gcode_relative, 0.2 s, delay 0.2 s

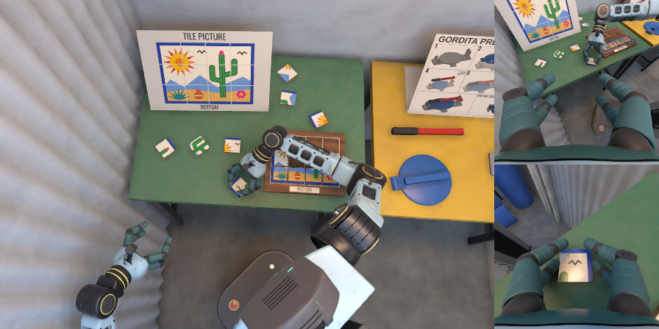R 406 -173 27, -2 78 -63, 100 3 0, 20, tips 19 -19 130, 19 17 129, -19 32 131, -19 -35 131. L 413 115 265, 21 -79 -57, -97 -26 0, 61, tips 19 39 131, 19 -38 131, -19 -39 131, -19 39 131. Base. Camera 155 33 1368, 20 -20 -96, -70 -72 0

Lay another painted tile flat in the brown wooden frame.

T1 G91 G1 X-6.6 Y-21.5 Z12.3 A-0.1 B0.1 C-8.9 S20.1
T2 G91 G1 X0.0 Y0.0 Z0.0 A0.0 B0.0 C0.0 S61.3
